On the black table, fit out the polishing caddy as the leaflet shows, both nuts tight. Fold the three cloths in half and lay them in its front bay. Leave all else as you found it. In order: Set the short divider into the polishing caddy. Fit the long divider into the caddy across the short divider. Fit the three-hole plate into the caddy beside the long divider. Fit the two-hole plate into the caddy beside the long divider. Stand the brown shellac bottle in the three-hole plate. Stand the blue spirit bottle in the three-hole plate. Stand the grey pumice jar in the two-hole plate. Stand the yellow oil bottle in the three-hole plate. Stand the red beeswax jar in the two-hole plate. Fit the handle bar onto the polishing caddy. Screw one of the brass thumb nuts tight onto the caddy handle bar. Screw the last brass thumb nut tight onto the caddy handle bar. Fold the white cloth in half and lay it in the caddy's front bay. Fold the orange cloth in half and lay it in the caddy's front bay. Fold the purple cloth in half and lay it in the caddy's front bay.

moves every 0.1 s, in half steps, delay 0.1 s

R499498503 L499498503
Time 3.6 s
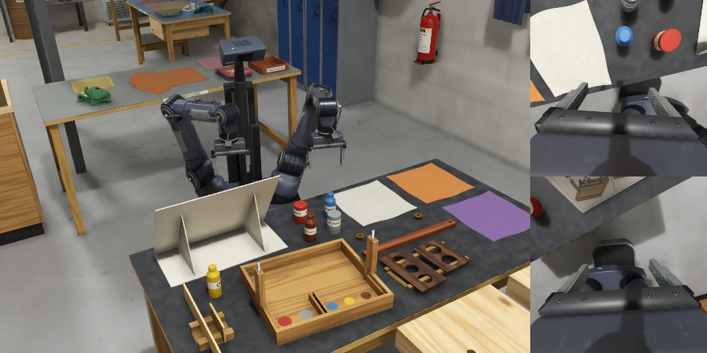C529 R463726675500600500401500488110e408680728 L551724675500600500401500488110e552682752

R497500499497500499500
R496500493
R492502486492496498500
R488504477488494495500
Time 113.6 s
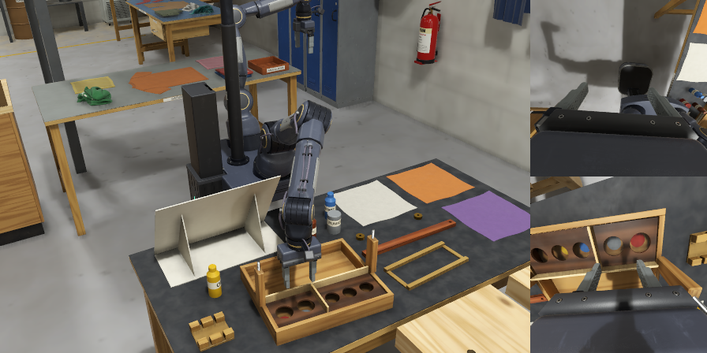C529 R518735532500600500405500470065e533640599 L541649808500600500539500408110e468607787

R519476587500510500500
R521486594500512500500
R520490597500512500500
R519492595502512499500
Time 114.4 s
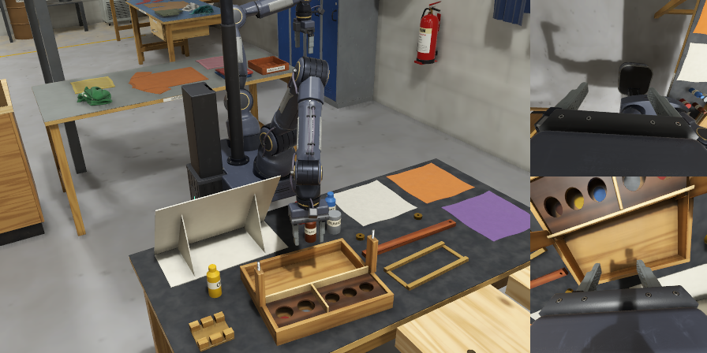C529 R527730570500600499401500487065e531615626 L541649808500600500539500408110e468607787

R519492595503512501500
R519492595503512501500
R518492594500512500500
R517494592500514500500
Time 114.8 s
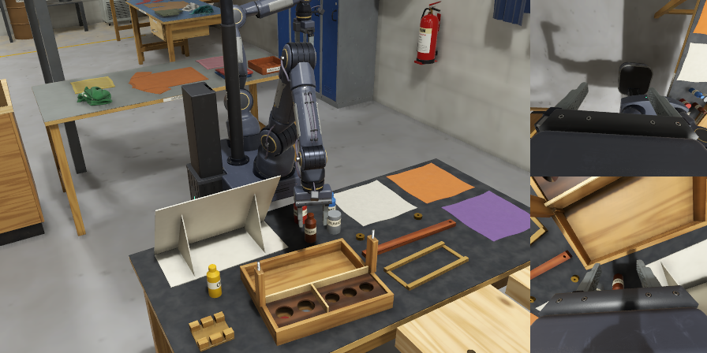C529 R531728588500600500400500494065e524609635 L541649808500600500539500408110e468607787

R516498590502514499500
R506508578502512499500
R496518572500510500500
R490524562500510500500
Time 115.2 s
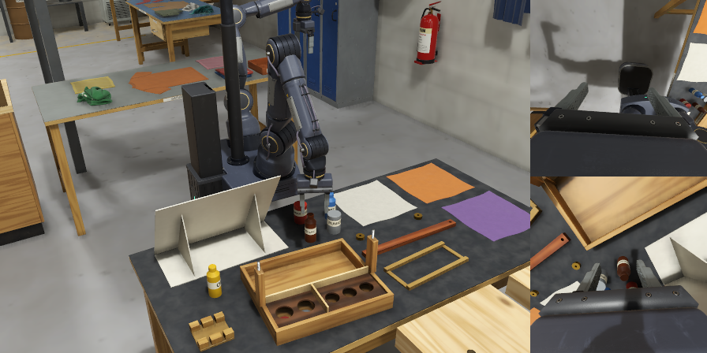C529 R534729606500600499400500503065e513605643 L541649809500600500539500408110e468607787

R488526551502508499500
R488524539502508499500
R491518531
R493512520500504500500
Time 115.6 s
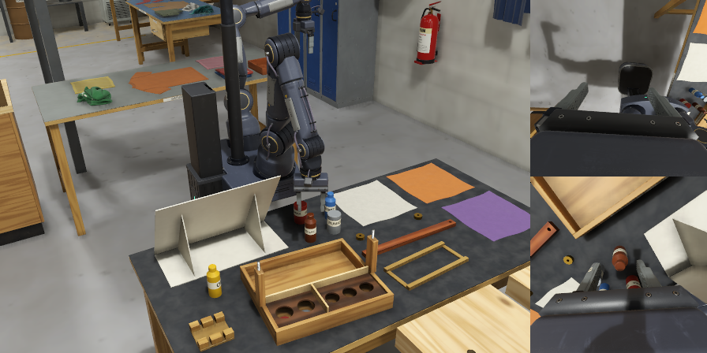C529 R532735617501600499400501510065e512605644 L541649809500600500539500408110e468607787

R494506513
R497502507
hold
hold
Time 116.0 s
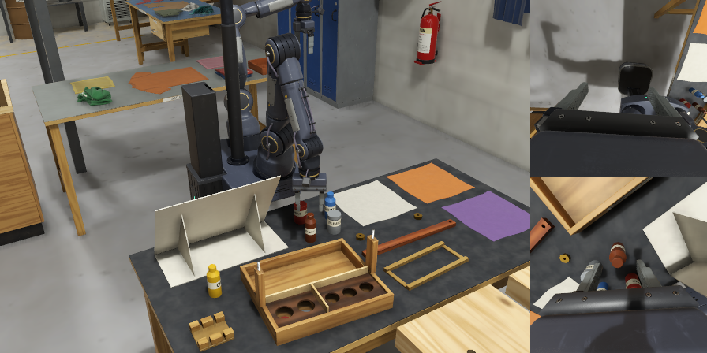C529 R531736618500600499401500510065e512605644 L541649809500600500539500408110e468607787

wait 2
R497500499
hold
R498504501
R500508500
R501516502
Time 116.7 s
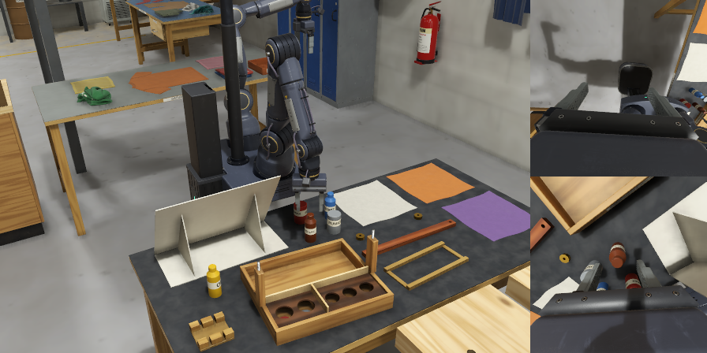C529 R531736618500600499401500511065e513605643 L541649809500600500539500408110e468607787

R503524501501500502500
R502534503
R504542502
R501544502
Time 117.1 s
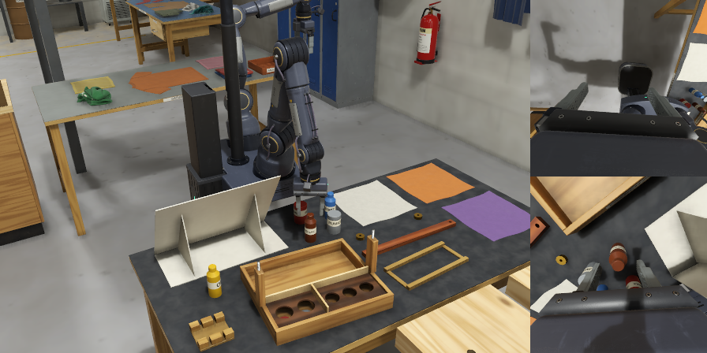C529 R532742619499600500401499510065e524609636 L541649809500600500539500408110e468607787

R497544499
R497538499
R497528499
R498516501
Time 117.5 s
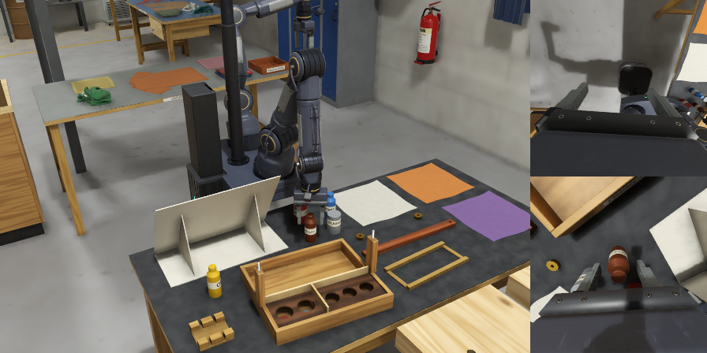C529 R532751619499600500401499511065e531615627 L541649808500600500539500408110e468607787

R498510501
hold
R499502498
hold
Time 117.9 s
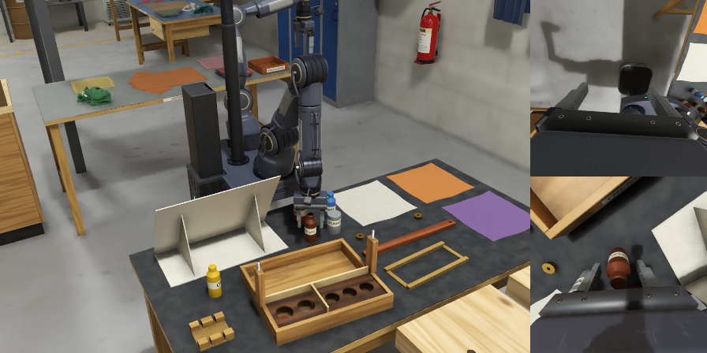C529 R532753619499600500401499510065e531616625 L541649808500600500539500408110e468607787

hold
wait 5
R499500498502502499497
hold
R497500499500500500500
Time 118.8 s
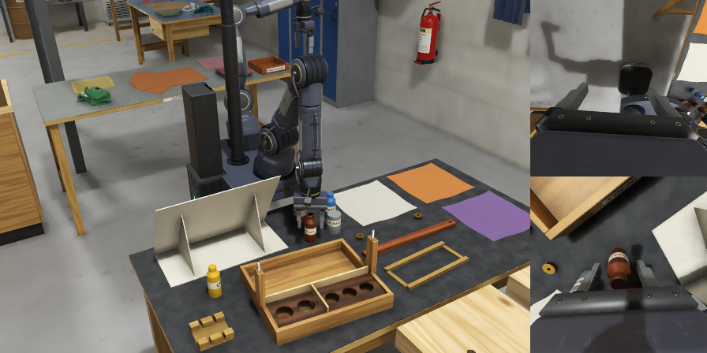C529 R532753619500600501401500511065e531617624 L541649809500600500539500408110e468607787

hold
R498500501500500500497
hold
R498498501500500500497
